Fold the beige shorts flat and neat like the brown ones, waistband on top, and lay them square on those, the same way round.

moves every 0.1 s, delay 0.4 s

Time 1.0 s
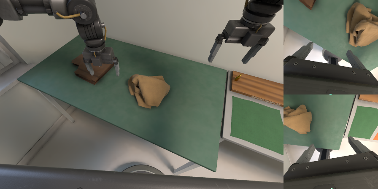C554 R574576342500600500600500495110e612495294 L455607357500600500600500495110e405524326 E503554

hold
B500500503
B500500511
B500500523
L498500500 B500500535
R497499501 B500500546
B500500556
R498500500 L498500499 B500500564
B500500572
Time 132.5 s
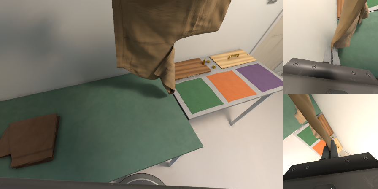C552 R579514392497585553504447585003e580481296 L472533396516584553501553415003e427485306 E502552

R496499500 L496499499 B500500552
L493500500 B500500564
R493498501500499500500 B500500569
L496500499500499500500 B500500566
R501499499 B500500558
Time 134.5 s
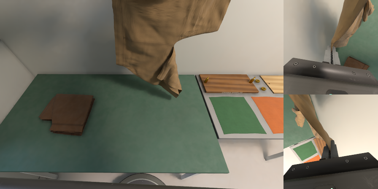C552 R579514393497585553504447585003e581482296 L472533396515584553501553415003e428485306 E502552

hold
hold
hold
hold
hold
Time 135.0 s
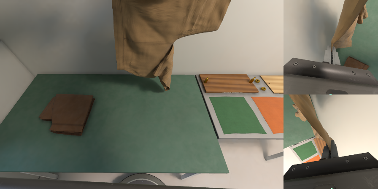C552 R579514393497585553504447585003e581482296 L472533396515584553501553415003e428485306 E502552

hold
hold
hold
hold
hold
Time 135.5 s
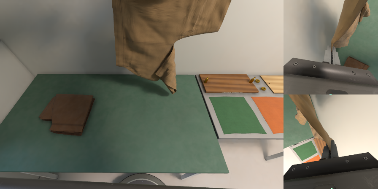C552 R579514393497585553504447585003e581482296 L472533396515584553501553415003e428485306 E502552

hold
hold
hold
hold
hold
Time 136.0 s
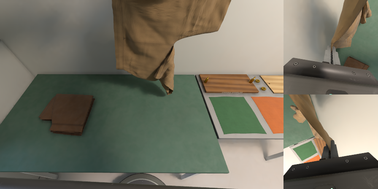C552 R579514393497585553504447585003e580482296 L472533396515584553501553415003e428485306 E502552

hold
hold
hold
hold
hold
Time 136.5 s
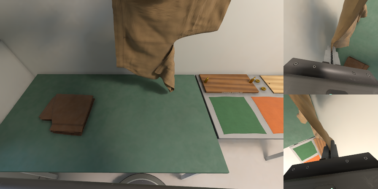C552 R579514393497585553504447585003e580482296 L472533396515584553501553415003e428485306 E502552

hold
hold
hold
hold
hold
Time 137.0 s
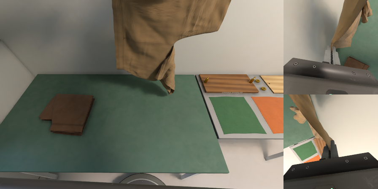C552 R579514393497585553504447585003e581482296 L472533396515584553501553415003e428485306 E502552

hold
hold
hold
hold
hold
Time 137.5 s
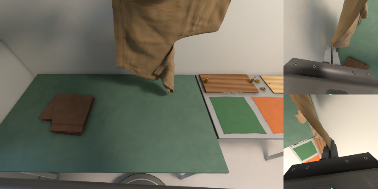C552 R579514393497585553504447585003e581482296 L472533396515584553501553415003e428485306 E502552

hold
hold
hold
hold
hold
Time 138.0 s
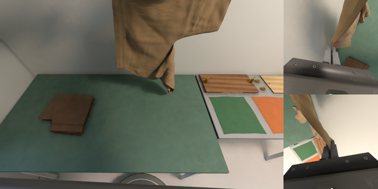C552 R579514393497585553504447585003e580482296 L472533396515584553501553415003e428485306 E502552

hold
L500500499
R498502498 L498502498
R496505497 L496506497
R493508496499500500500 L493509496499500501500
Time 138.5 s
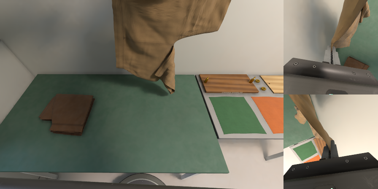C552 R579514393497585553504447585003e580482296 L472533396515584553501553415003e428485306 E502552

R491511496 L491513495498499501500
R489516495498500499500 L488517493
R487519494 L486521492499499501500
R484522492498499499500 L484524490498500502500
R482525491498499500500 L482527489497499502500
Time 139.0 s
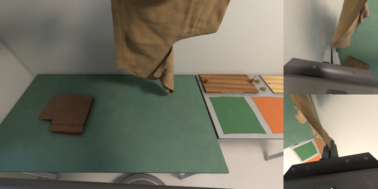C552 R577516392497585553504448585003e583482295 L470536395514584552500552415003e425485307 E502552

R482527491497499500500 L481528489497499501500
R482526491497500499500 L481528489498499501500
R481526491497500499500 L481528490498499502500e481507500
R481527491498499499500 L481529489497499502500e484507500
R482527491498499500500 L481529488497499502500e484508501
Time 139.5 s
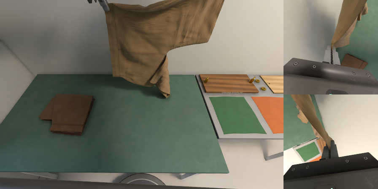C552 R571526389498587550503450587003e588483295 L463547391512586549501550413003e417488307 E502552

R483526491498499500500 L482529488497499502500e483510501
R483526491497499499500 L482529489498499502500e484510502
R483528491497499499500 L482530490498499502500e485511502
R484527491497500499500 L484530490497499501500e487511503
R487529491497500500500 L487531489497499501500
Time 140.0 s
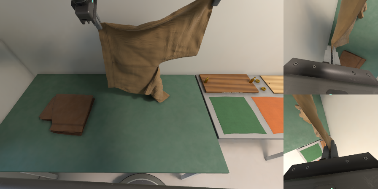C552 R560542384499589546502454589003e591487298 L453563385508589546501546411003e405493308 E502552

R490529491496500500500 L491531490496499502500
R493530491496500500500e500509508 L493532490496499502500e492522511
R495531491496500500500e501509507 L495533491496500502500e493524512
R496531491496500500500 L496535491496500502500e496521511
R497532490496500500500 L496535490496500502500e501517510
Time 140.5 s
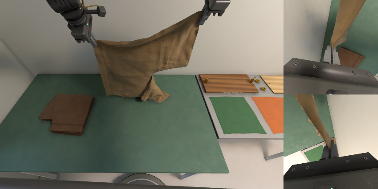C552 R553555380500591542500458591003e591490301 L445578380505591542501542409003e400498309 E502552

R497531489495499500500 L497534489496499502500e501516509
R498531488495499501500 L498532488496499502500e501515508
R498529486496500501500 L499530486496500501500
R498528483497500500500 L499530484498500501500e493522507
R498527480 L498529481500500500500e488524505
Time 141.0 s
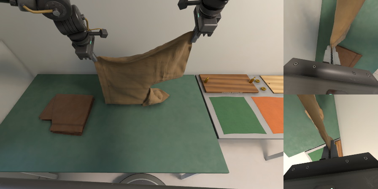C552 R550571376500593536500464593003e591496306 L443595376502593536500536407003e397508314 E502552

R499526478498500500500 L498527479502500500500
R500525476 L499525478
R500525475498500500500 L501524477502500500500
R501525476 L501524477
R500526476498500500500 L500525476501500500500
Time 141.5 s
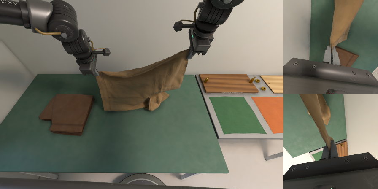C552 R549588367500595530500470595003e595504309 L442613367500595532500532405003e394520318 E502552

R499525476e505509503 L499525477501500500500
R499525475498500500500e503511504 L499525476501500500500
R500525475e503511504 L500525477502500500500e496526504
R501526475498500500500e503513505 L500525476e496529504
R501525476e502513505 L500525477501500500500
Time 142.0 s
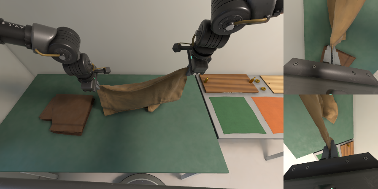C552 R549601355500596528500472596003e599509311 L442626356500594535500535406003e391528320 E502552

R500525476498500501500e501513505 L500524477502500500500
R499526476e498516507 L500525477
R500525475498500500500 L500525476502500500500e501531503
R500525475 L500525477e499535502
R500525476498500500500 L499525477502500500500
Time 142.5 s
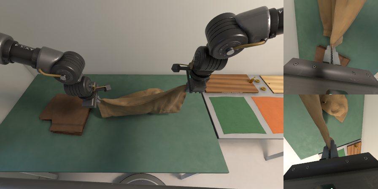C552 R549613344500597526500474597003e600514313 L442637345500593537500537407003e391538322 E502552

R499525476 L499524477
R500523478498500500500 L500522479
R501520480 L500520482501500500500
R501517484 L500517484e504523498
R500513487499500500500 L500513487501500500500e500524496
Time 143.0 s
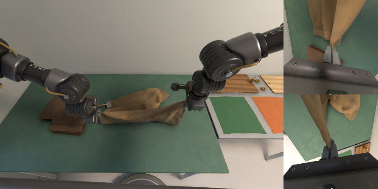C552 R549627330500597523500477597003e598524318 L442651332500592540500540408003e393555323 E502552

R499510490 L500510491501500500500
R499507493 L499507494
R500504495 L500504496
hold
hold
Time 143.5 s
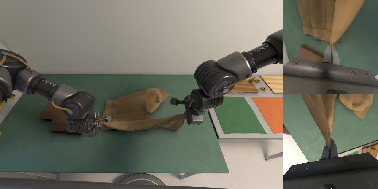C552 R549636322500598522500478598003e596531320 L442660325500591541500541409003e394565323 E502552

hold
hold
hold
L500500501
hold
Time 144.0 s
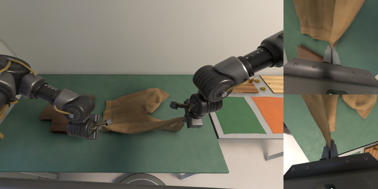C552 R549638320500598521500479598003e595533321 L442662323500591542500542409003e394568322 E502552

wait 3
R500503497 L500502498
R501506494 L500503495
R501511490e502516502 L500505492
R501514486e502524503 L499506490499501499500
R502519482 L499509487
R502521480500499500500 L499510485499500498500
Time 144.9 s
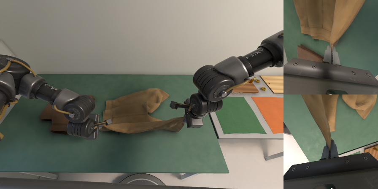C552 R549639320500598521500479598003e595534321 L442662323500591542500542409003e394569322 E502552

R502523478 L500511483499500498500
R502522478 L500510484498500498500
R502522479499500500500 L500510484
R502523479 L500510485499501499500
R501522480 L500510486499501498500
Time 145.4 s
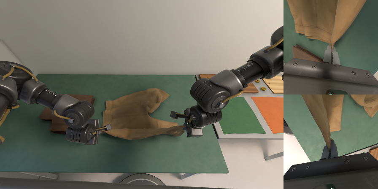C552 R550648312500598521500479598003e594547323 L441667316502591541500541409003e391575319 E502552

R501521480e494533497 L499509489498500498500
R500520482e498536494 L499507491
R501521483 L500507492499500499500
R502521485 L501506493499501499500
R501520485 L501506494
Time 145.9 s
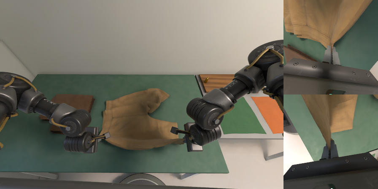C552 R551659301500598520500480598003e590562323 L441672309505592538501538408003e386582314 E502552

R499520484 L500506494499500498500
R500519485 L500506494
R500517487 L499505495499500499500
R501514489 L500504496
R501511492 L501503497499500499500
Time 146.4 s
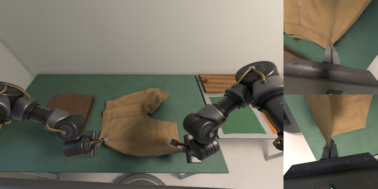C552 R551670293500598520500480598003e589577320 L441675305506593536501536407003e381586309 E502552

R501508494 L500502498
L500501498
hold
L500500500
R500500500
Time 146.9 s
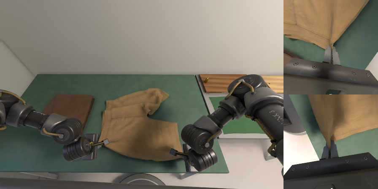C552 R551677287500598520500480598003e589585317 L441678303508593535502535406003e377588305 E502552

hold
hold
hold
R500501500500500500517 L500500500500500500517
hold
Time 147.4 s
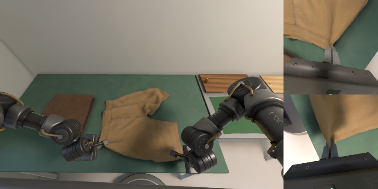C552 R551678287500598520500480598003e590586317 L441678303508593535502535406003e377588304 E502552

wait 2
R500499499500500500515 L500499499500500500515
R500498498 L500499498
R500497497 L500498497
R500496498 L500496498
R500495499 L500494499
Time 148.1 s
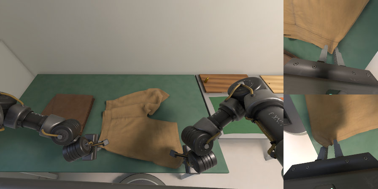C552 R551678287500598520500480598020e590586317 L441678303508593535502535406020e377588304 E502552

R500493499 L501493499
R500491499500500500503 L501491498500500500503
R500488499 L500488498
R500485498 L499485498
R500482498e471482511 L500483499
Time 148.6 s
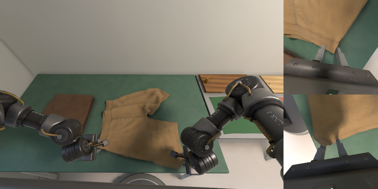C552 R551676286500598520500480598035e587585318 L441676302508593535502535406035e379587306 E502552

R500481500e469476511 L500482500
R500481504 L499481503
R500481509499501500503 L499481507499500501503
R500481517498503500500 L500482513496500502500
R501481525496504500500 L501483519493500503500
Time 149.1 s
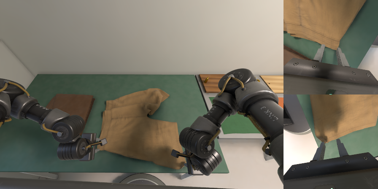C552 R551670285499598521500479598038e579580322 L442670301509593535502535406038e385581313 E502552

R500480533495505501500 L500483525491500503500
R500480539495505501500 L500483528491500503500
R500480541495505501500 L500483529491500503500
R500481541495506501503 L501484530492500502500
R500483541496506501500 L501486530492500502503e501475500
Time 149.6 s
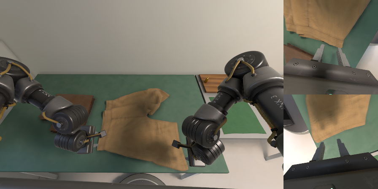C552 R551659293501599517504483598041e589561324 L441660307506596529501529404041e390564321 E502552

R499486541496506501500 L500489530492500503500
R498491542497507501500 L500492529493500502500
R498495542498508501500e499491500 L500496530494500501500
R496500542499509502500e495495502 L500501530
R495503542500510502500e493502503 L500505529498500501500
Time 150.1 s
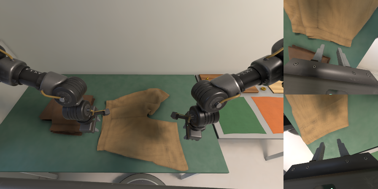C552 R551650314500600509514491599044e602548320 L442652323502599514500514401043e389551322 E502552

R495507541500511502503e491508504 L499508528
R496509541500511502500e488509505 L500509529499500500503
R495509542501511502500 L500509529499500500500
R494510542501510502500 L500510529499500500500
R494510542500510502500 L500510528499500500500
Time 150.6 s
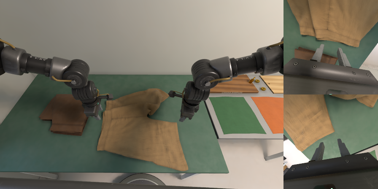C552 R549649336499600505529495596044e600547321 L442651338500600506500506400044e392550323 E502552

R494509542500511502500 L500510529499500500500
R495510542501511502500 L500509529499500500500
R495510542501510502500 L500509529499500500500
R494510542501510502500 L500510528499500500500
R494509541501510502500 L500509528499500500500e523506507
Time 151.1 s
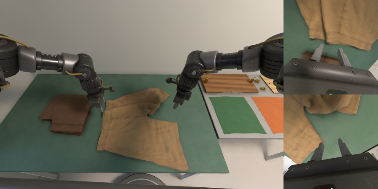C552 R546654357496600505547497588047e591553324 L441656353500600504500504400047e398553326 E502552

R495508537501510501500 L500509525499500500500
R496507533500509501503 L500507523499500500503
R497507527500507501500 L500506518
R498506522501506501500e460519498 L500504515
R499504517501504500500e465517495 L500503510
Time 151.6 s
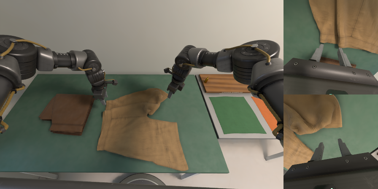C552 R544659378493600506562499578047e574562327 L441661367500600501499501400047e409557329 E502552

R499501512501503500500e473514495 L500502507500500500500
R498499506e485508497
Re496503499
hold
hold
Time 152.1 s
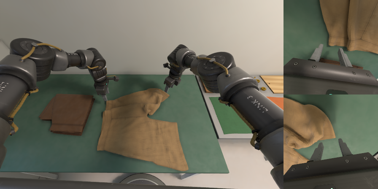C552 R542662390493600507570500571050e554571325 L441664375500600500499500400050e416561330 E502552

R500501500 L500501500
R500506500e500507500 L500507500e502506500
R500515500e500515500 L500515500e502515500
R500521500e500520500 L500520500e501520500
R500520501e500519500 L501519501e500520500
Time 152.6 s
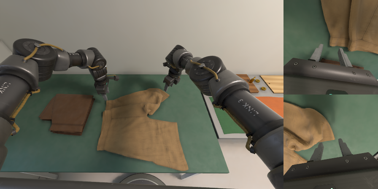C552 R542661391493599507571500570050e553571325 L441664376500600500500500400050e416561330 E502552

R500513500e501514500 L500514500e500514500
Le499506500
hold
hold
R500501500
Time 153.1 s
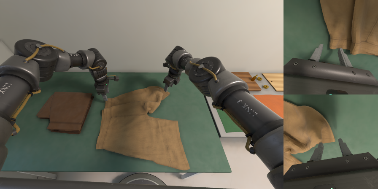C552 R542662391493599507571500570050e552572325 L441665376500600500500500400050e416562330 E502552

hold
hold
R500502500501499501500 L501501499499500500500
R501504500501498502497 L501503498
R501508501501498503500 L501506498498500500500
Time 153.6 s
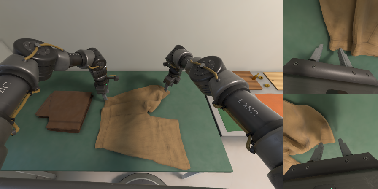C552 R542662391493599507571500571050e552572325 L441664376500600500500500400050e416561331 E502552

R501510502501498503500 L501507498498500500497
R500513502501497504497 L501509498497500500500
R501513503501497504500 L500510497497499500500
R501514502 L500510498
R500513501 L500509499
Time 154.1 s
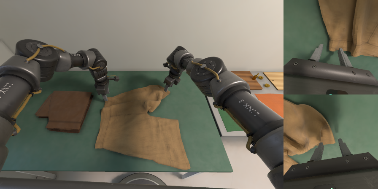C552 R542664392489599508569501572047e554574325 L442666376500600498499498400050e418563331 E502552

R499510500 L500508499
R499508499 L499506499
R500505500 L500504500
R501504500 L500503500
Re503498501
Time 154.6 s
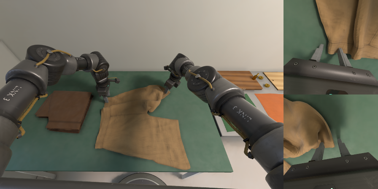C552 R542670392485599509567504574044e553580323 L442670375500600495500495400047e421566330 E502552

hold
hold
hold
hold
R499502499500500500494 L501500499500500500494
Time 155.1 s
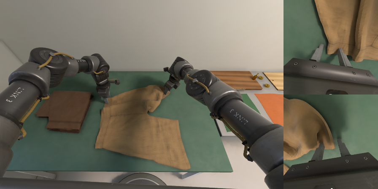C552 R542672392485598509567503574044e553582322 L442672375500600495500495400047e422568331 E502552

R498502498500500500488 L501500498500500500487
R498502498 L500500497
R498502498501500500493 L500501496500500500481
R497502497 L500501496
R498503497500500500494 L500501497500500500493
R498503497 L500501497
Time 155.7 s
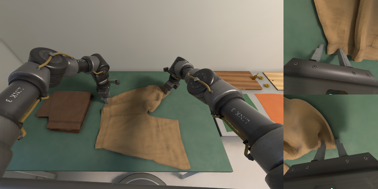C552 R542672392485598509567504574032e554581323 L442672374500600495500495400039e421568331 E502552

R498503497500500500494 L500501497500500500493
R497503496 L500501496
R498503497500500500495 L500501496500500501495
R497503496 L500501496
R497503497499500500495 L500502496499500500495
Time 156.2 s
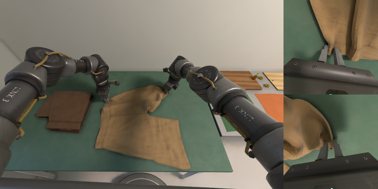C552 R541672391485598509567503574019e555579323 L442672372500600495500495400020e419567330 E502552

R497503497 L499501497
R497503497 L499502496
hold
hold
hold
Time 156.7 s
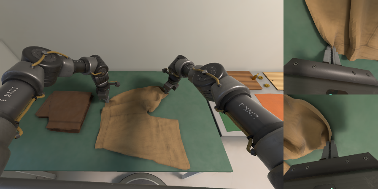C552 R539672390485598509567503574003e557577324 L442672370500600495500495400003e417567330 E502552

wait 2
R500500498500499499500 L499501499
R501497497500498499500 L499499499
R502494497500497499500 L499497499501500500500
R503489497500496499500 L500494498
R504484497500496499500 L500492497
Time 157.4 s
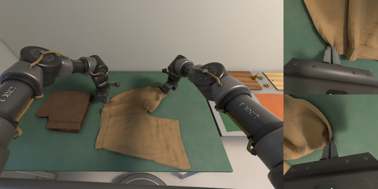C552 R539672389485598509567503574003e557577324 L442672369500600494500494400003e416566330 E502552

R505481496500495498500 L500490497501500500500
R506478495500494498500 L500488498
R506476494500493498500 L500486497502501500500
R507475495500493498500 L500485497
R507475494500492497500 L500485496
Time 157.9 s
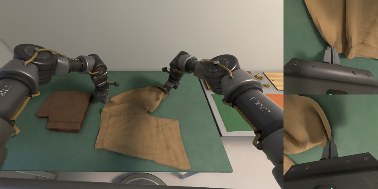C552 R541666387487599509562502579003e564569326 L442669368500600496500496400003e413564330 E502552

R507474494500492497500 L500486497501500500500
R507475493500492497500 L499487496
R506476492500493498500 L500486495502500500500
R505476491500493498500 L501486494
R504476490500493498500 L500487493
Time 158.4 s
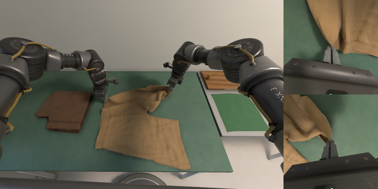C552 R544654385490599508551499586003e573556327 L442662367500600498499498400003e409558329 E502552

R504476489499493498500 L500487493
R503477487499493498500 L500487491
R503478485498493498500e505488498 L500488490e493488498
R502478484498493498500e508479496 L499488490
R502479483499493499500 L500488490
